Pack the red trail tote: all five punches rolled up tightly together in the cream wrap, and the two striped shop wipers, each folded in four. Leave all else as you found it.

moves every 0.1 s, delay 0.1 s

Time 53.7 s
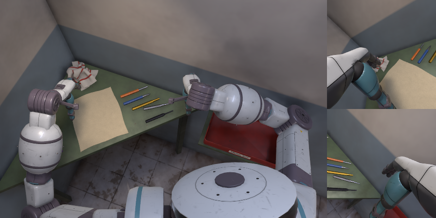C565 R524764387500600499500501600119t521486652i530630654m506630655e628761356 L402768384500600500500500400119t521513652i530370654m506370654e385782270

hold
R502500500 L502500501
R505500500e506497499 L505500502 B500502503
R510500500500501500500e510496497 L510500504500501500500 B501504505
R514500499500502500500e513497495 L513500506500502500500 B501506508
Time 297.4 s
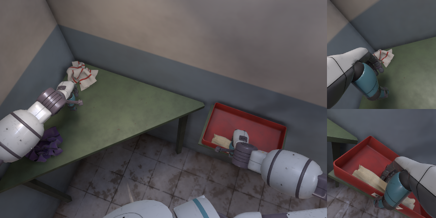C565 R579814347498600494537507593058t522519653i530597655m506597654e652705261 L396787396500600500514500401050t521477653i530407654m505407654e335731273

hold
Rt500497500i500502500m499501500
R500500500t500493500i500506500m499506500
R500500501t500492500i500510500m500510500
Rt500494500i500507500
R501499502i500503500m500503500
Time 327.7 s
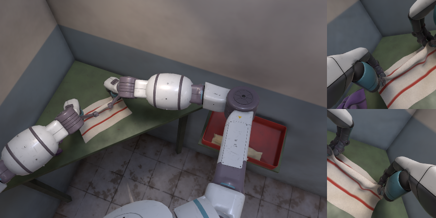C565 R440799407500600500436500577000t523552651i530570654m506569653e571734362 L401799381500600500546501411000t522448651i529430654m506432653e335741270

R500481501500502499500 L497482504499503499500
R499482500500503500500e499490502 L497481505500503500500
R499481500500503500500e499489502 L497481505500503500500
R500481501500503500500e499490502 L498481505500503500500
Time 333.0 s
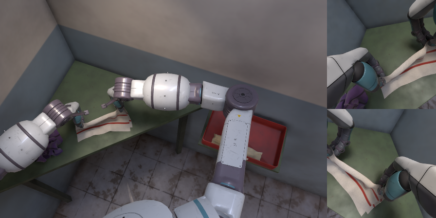C565 R446800391511596475451527583000t523552651i530570654m506569653e569732363 L403800373511596475526473407000t522448651i529430654m506432653e334738268

R495513512497500498500 L495513511496500499500
R496512512497500499500 L495511512497500499500
R496510512497500499500 L495509512497500499500
R495509511497500499500 L495509511497500498500
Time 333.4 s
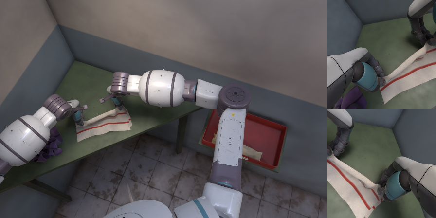C565 R445805396513594470452533581000t523552651i530570654m506569653e563733364 L401805377513594469526467409000t522448651i529430654m506432653e337740272

R495509511497500499500 L495509511497500498500
R495510511497500499500 L494510511497500499500e506500509
R495509511497500499500 L495509512498500499500
R496508512498500499500 L495507512498500499500
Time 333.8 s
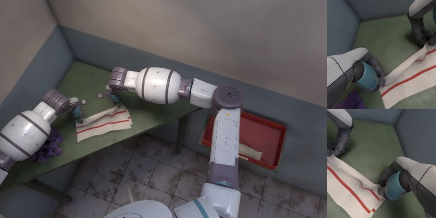C565 R442809401515592465452538579000t523552651i530570654m506569653e558735365 L399809382515592465525462411000t522448651i529430654m506432653e340741276

R496506512499500499500 L495506512
R495505512499500499500 L496505511499500500500
R496504512 L496505511499500500500
R495504511 L495504511
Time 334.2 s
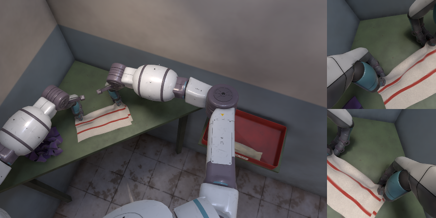C565 R441812405516591462453541578000t523552651i530570654m506569653e553737366 L397812386516591462524459412000t522448651i529430654m506432653e343742280

R496503510500500500500e490498502 L495504510
R497503509 L496503509500500500500
R498501506 L497502506
R499502503 L498501503
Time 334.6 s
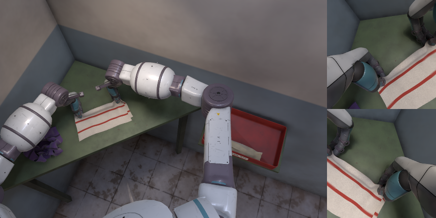C565 R439813410516591462453541578000t523552651i530570654m506569653e549736366 L395813391516591461524458412000t522448651i529430654m506432653e345742283

hold
R499500501500500499500 L500499501
hold
R500500500
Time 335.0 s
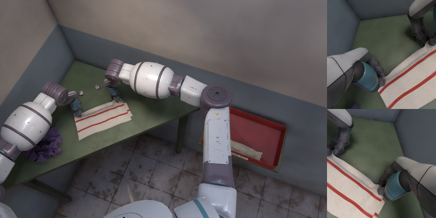C565 R438814411517591462453542578000t523552651i530570654m506569653e548737366 L395813392516591462524459412000t522448651i529430654m506432653e346742283

hold
hold
R500499501t501514494i500488495m501498498 L500499500t502484494i500514495m500504498
Rt499492501i500507500m500513501 L499499501t500501499i500500498m500493500
R499498502t498467503i500524501m500530502 L499498502t499520502i500485500m500486501
